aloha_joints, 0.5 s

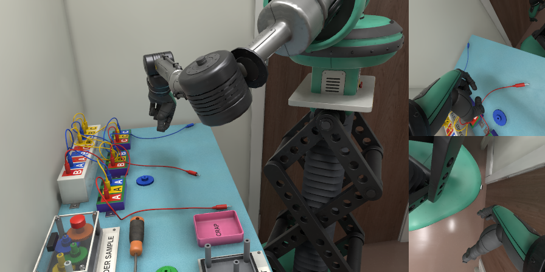R joints -3 21 -69 33 20 -20 51, -21 -270 450, -68 -6 -73, 73 -6 -68, 96, tips 15 -12 123, 21 106 124, 4 106 125, -13 107 122, -28 104 102. L joints 33 65 -49 119 68 -61 -32, 399 207 923, 12 25 -96, -30 93 21, 8, tips 18 -30 107, 18 -63 107, 7 -43 74, -10 -40 66, -21 -39 59. Torso joints 350. Base. Camera -103 953 1319, 40 -81 -42, -90 -43 -3
[0.580, 1.130, -0.853, 2.072, 1.182, -1.070, -0.563, 0.08, 0.018, -0.030, 0.107, 0.018, -0.063, 0.107, 0.007, -0.043, 0.074, -0.010, -0.040, 0.066, -0.021, -0.039, 0.059, -0.054, 0.367, -1.196, 0.584, 0.357, -0.342, 0.883, 1.00, 0.015, -0.012, 0.123, 0.021, 0.106, 0.124, 0.004, 0.106, 0.125, -0.013, 0.107, 0.122, -0.028, 0.104, 0.102, 0.350, 0.000, 0.000, 0.000]

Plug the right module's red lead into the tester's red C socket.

[0.552, 1.016, -0.900, 1.749, 1.665, -1.314, -1.019, 0.08, 0.017, -0.030, 0.107, 0.017, -0.064, 0.108, 0.007, -0.043, 0.074, -0.010, -0.040, 0.066, -0.021, -0.039, 0.059, -0.054, 0.367, -1.196, 0.584, 0.358, -0.342, 0.883, 1.00, 0.015, -0.012, 0.123, 0.021, 0.106, 0.124, 0.004, 0.106, 0.125, -0.013, 0.107, 0.122, -0.028, 0.104, 0.102, 0.350, 0.000, 0.000, -0.001]
